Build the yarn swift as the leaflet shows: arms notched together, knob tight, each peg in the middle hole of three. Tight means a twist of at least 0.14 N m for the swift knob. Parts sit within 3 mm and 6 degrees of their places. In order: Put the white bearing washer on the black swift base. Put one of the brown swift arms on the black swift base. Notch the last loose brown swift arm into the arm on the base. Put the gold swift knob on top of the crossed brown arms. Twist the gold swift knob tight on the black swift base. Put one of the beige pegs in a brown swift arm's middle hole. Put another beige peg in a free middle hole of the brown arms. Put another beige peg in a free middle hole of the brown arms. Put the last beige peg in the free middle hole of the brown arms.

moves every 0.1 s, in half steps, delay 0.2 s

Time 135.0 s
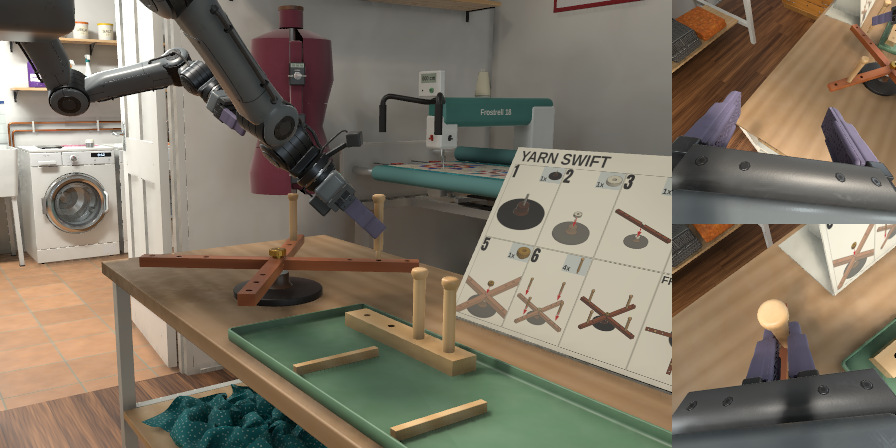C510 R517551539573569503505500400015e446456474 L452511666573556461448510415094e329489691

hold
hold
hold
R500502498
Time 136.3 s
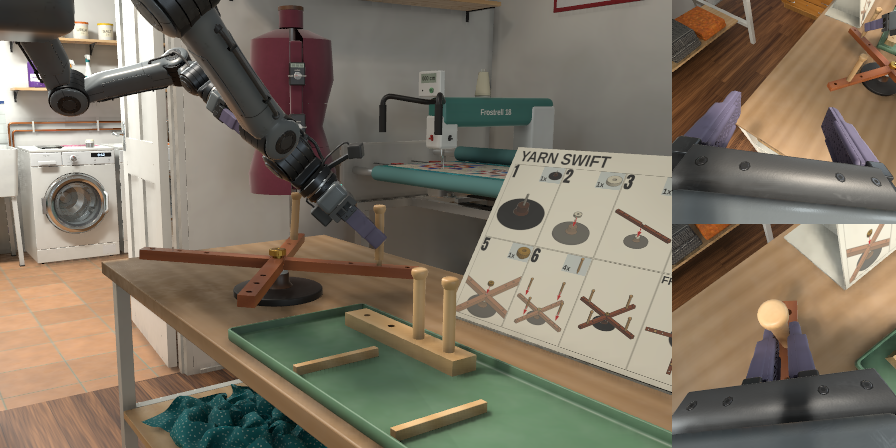C510 R518556541572569504505500400015e446461477 L452511666573556461448509415094e329489691

hold
hold
hold
R500500500500500500525
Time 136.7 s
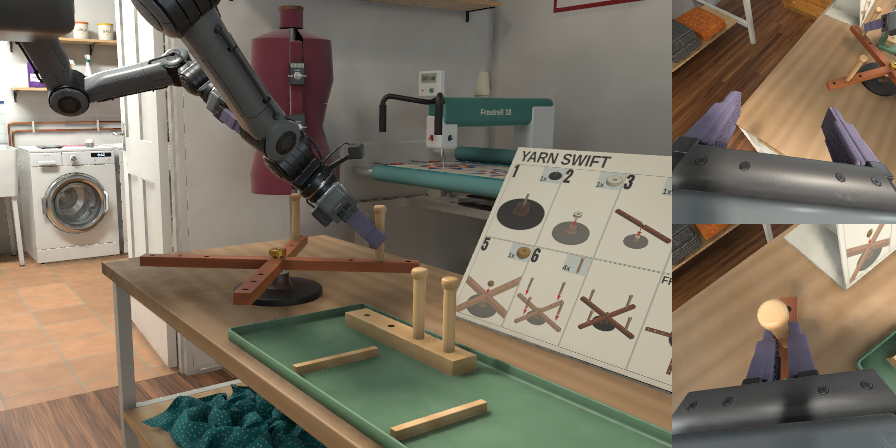C510 R518556541572569504505500400015e446461477 L452511666573556461448509415094e329489691

hold
hold
hold
hold
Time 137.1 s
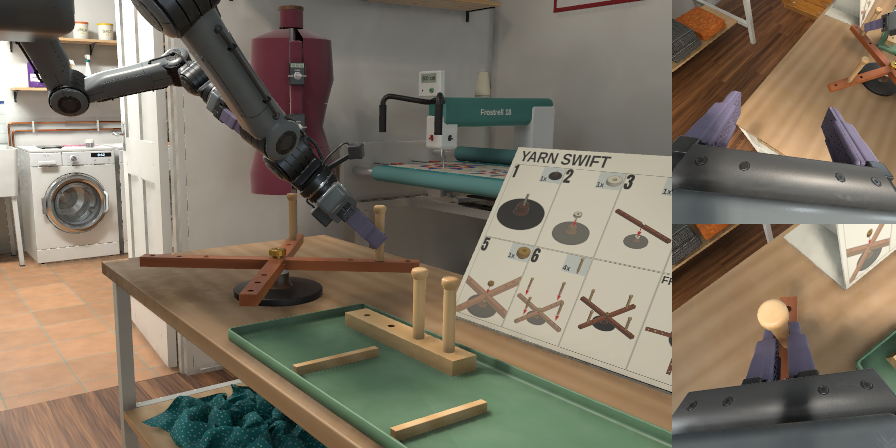C510 R518556541572569504505500400015e446461477 L452511666573556461448509415094e329489691

hold
R496496499
R482482500
R464466495
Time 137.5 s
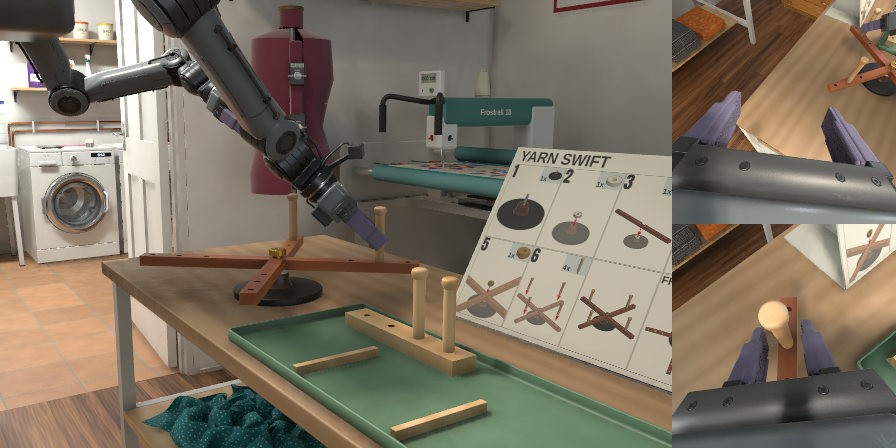C510 R518556541572569504505500400040e446461477 L452511666573556461448509415094e329489691

R452456484
R453456466500502502500
R465466438500506502500
R480478413500508502500
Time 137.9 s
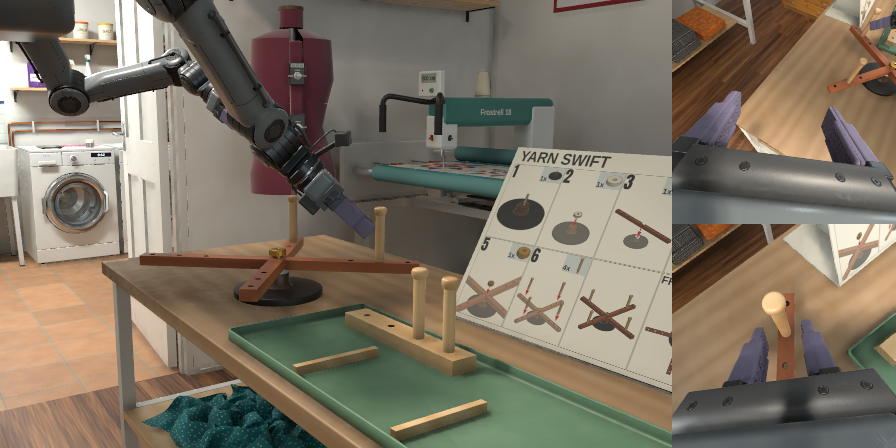C510 R511549540572569504505500400040e445455472 L452511666573556461448509415094e329489691

R493492400501510504500
R505504394501512504500
R515512393500512502500
R519518394500512502500
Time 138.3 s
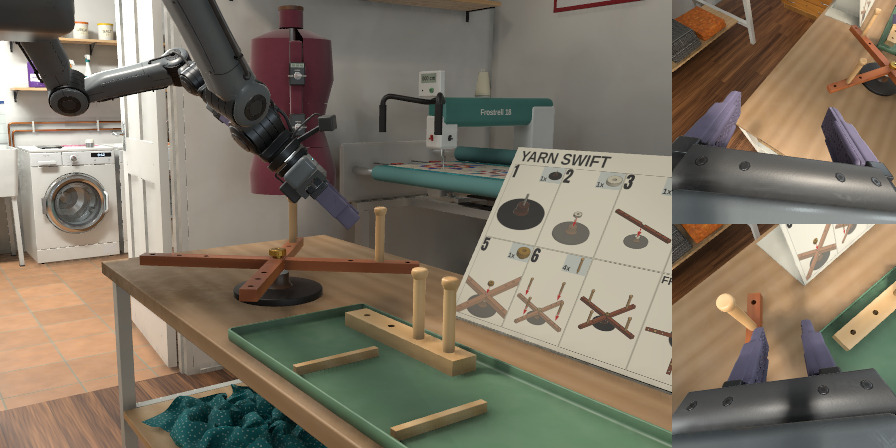C510 R506544522571570500499500400040e441441464 L452511666573556461448509415094e329489691

R523522396499510504500
R525524397499510504500
R529528398501512504500
R530530402501512504500
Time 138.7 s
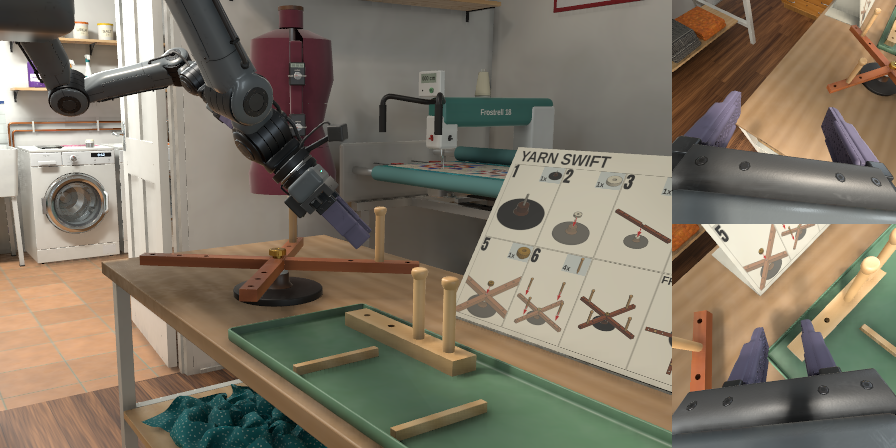C510 R510548499569572493490500400040e439434462 L452511666573556461448509415094e329489691

R532532411500510502500
R533534424500510502500
R533540450
R535542475
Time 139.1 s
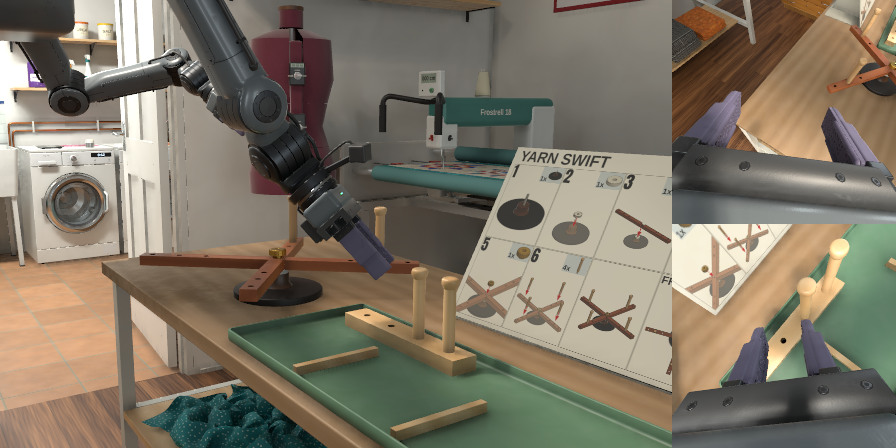C510 R516554477567574488482500402040e439436462 L452511666573556461448509415094e329489691

R535544490500502500500
R530540493
R517524496
hold
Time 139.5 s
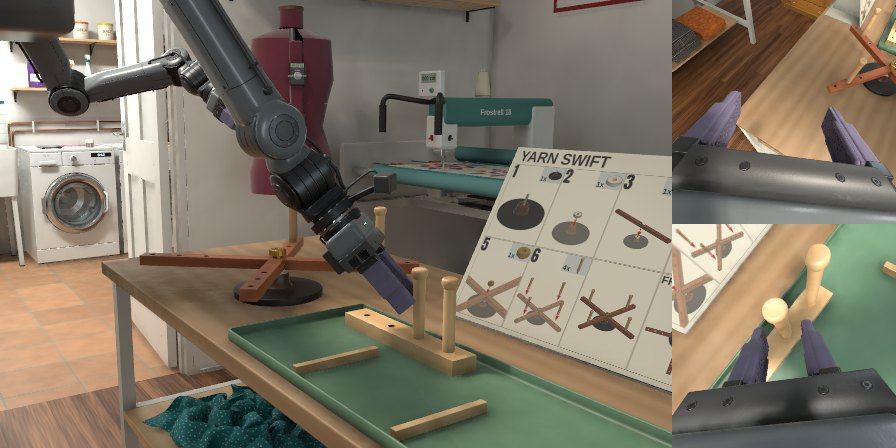C510 R524564470566574486479500402040e441447465 L452511666573556461448510415094e329489691

hold
hold
R500500502500500500460
hold
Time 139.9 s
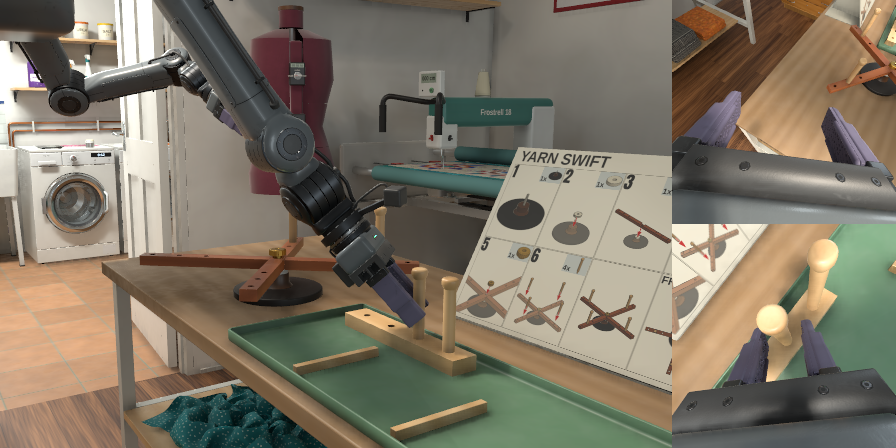C510 R526567469566574486479500402040e441450467 L452511666573556461448510415094e329489691

R500500500
hold
hold
hold
hold
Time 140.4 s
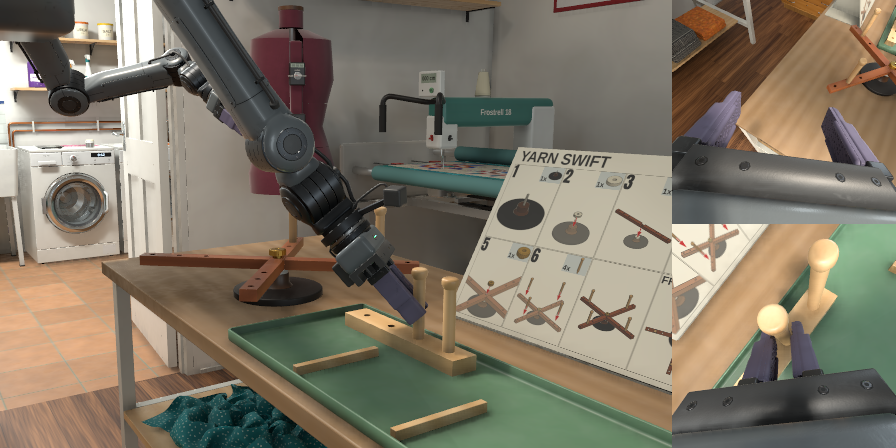C510 R526567469566574486479500402015e441450467 L452511666573556461448509415094e329489691

hold
R500498500
R500486500
R500472500
R502458499
R502456500
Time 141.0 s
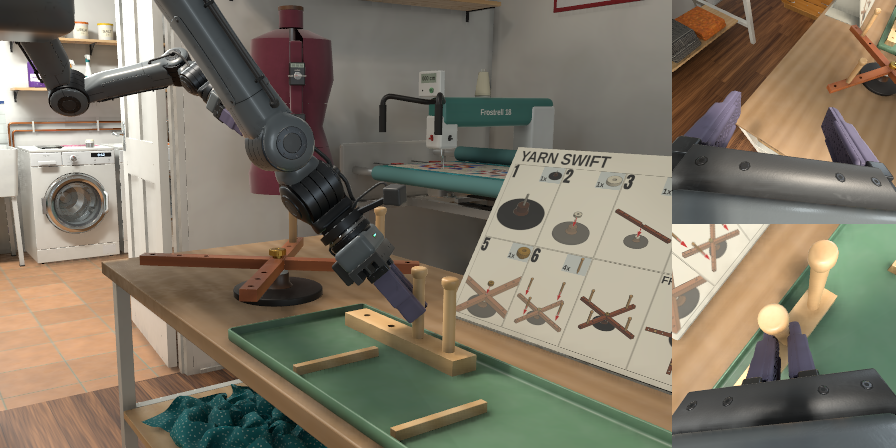C510 R526566470566574486479500402015e441449466 L452511666573556461448509415094e329489691

R500474500
R500494500
hold
hold
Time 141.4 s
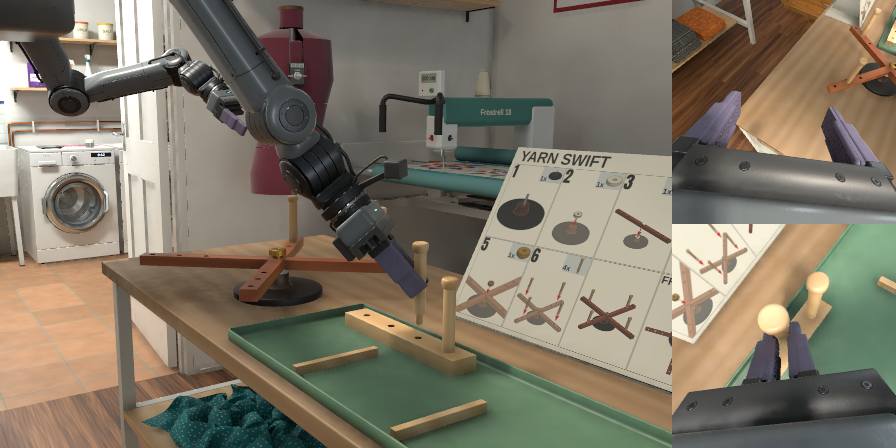C510 R526558469566574486479500402015e441442464 L452511666573556461448509415094e329489691

R480486516498494500500
R457472535500488500500
R439464549500486500500
R430464559500484500500
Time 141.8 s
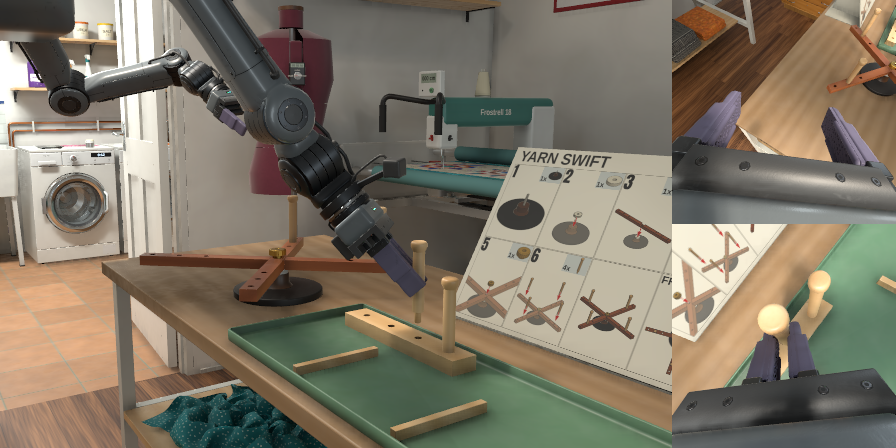C510 R525557471566574487481500402015e440441463 L452511666573556461448510415094e329489691

R423466564500482500500
R421470565500480500500
R420474567500480500500
R418480569502480500500
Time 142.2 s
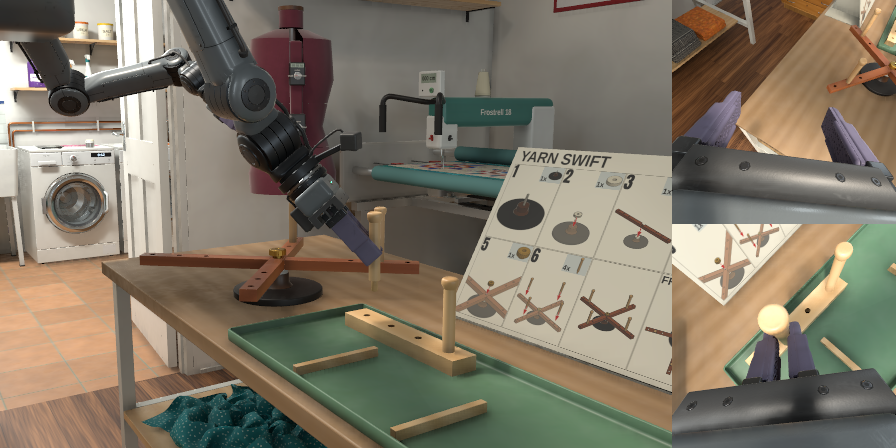C510 R509549483567574494492499400015e438429460 L452511666573556461448509415094e329489691

R418484569502480500500
R418486567500480500500
R418488569500482500500
R417490571500482500500
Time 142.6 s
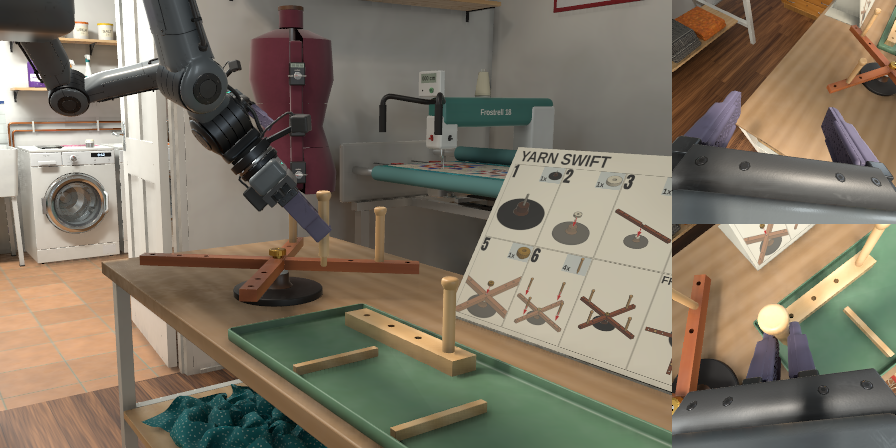C510 R492544498567574505507500400015e437423460 L452511666573556461448509415094e329489691

R417492571500480500500
R416496568500480500500
R416498568502482499500
R416500568502482499500
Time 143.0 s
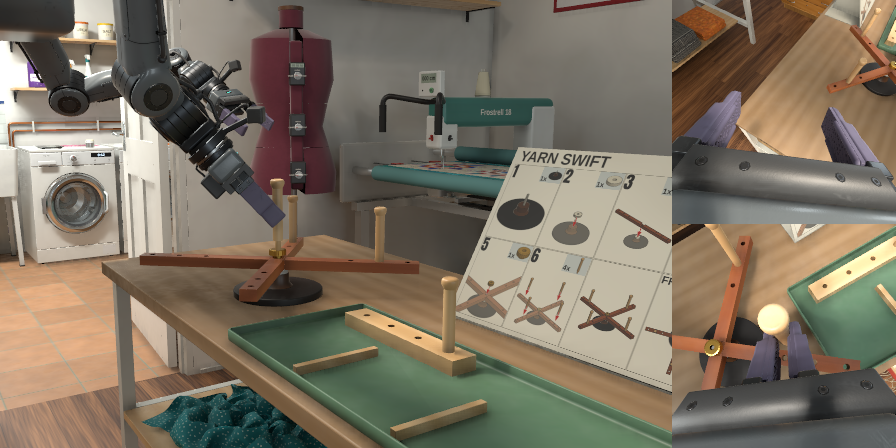C510 R473541513565575514522499402015e437426459 L452511666573556461448509415094e329489691

R416502568500480500500
R416504568500480500500e486582509
R416508568500482500500e482594516
R417510571500482498500
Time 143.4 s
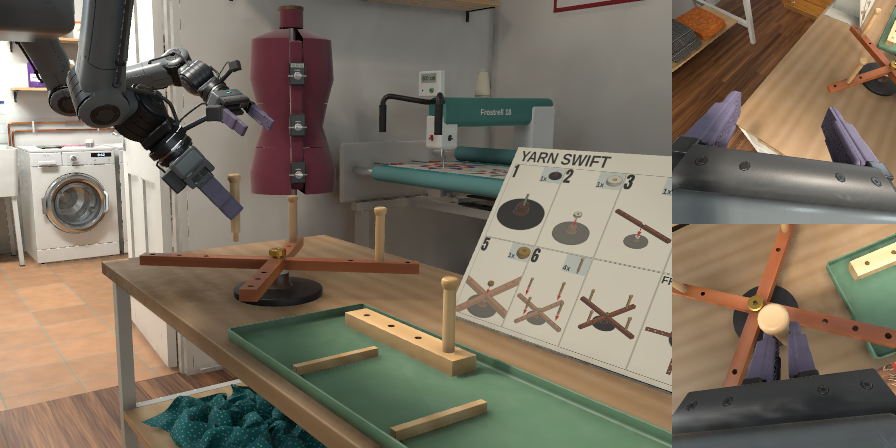C510 R455541528563574524535500406015e435440460 L452511666573556461448509415094e329489691

R418512569500482500500
R423516562500482500500
R444520544500486500500e458560513
R465522527500492500500
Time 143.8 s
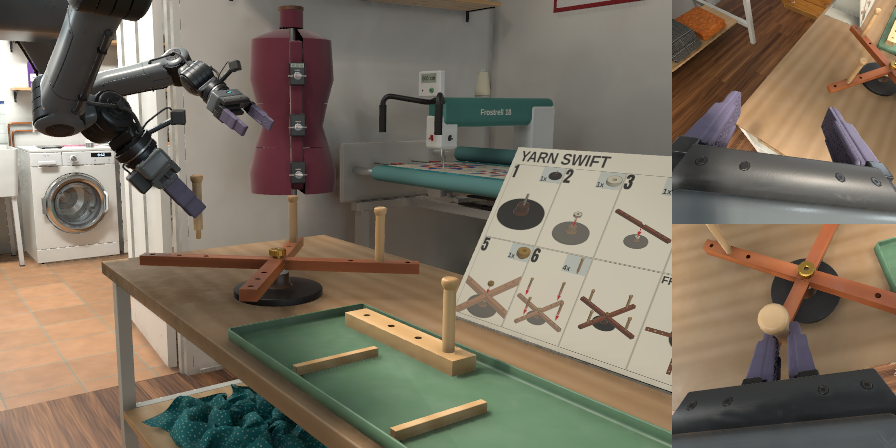C510 R436543544559574532548500412015e429461464 L452511666573556461448509415094e329489691

R483514510500496500500
R497504503
hold
hold
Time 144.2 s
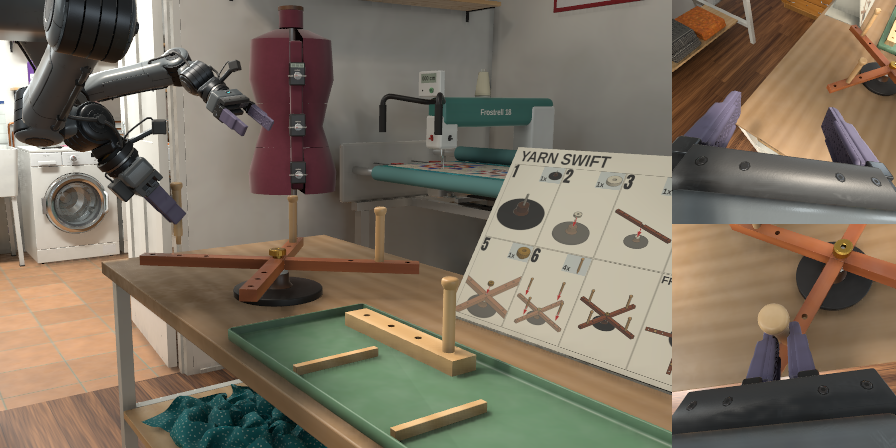C510 R428547550557574536554500416015e423471466 L452511666573556461448509415094e329489691

R500508500
R500514500
R500516500
R500514498
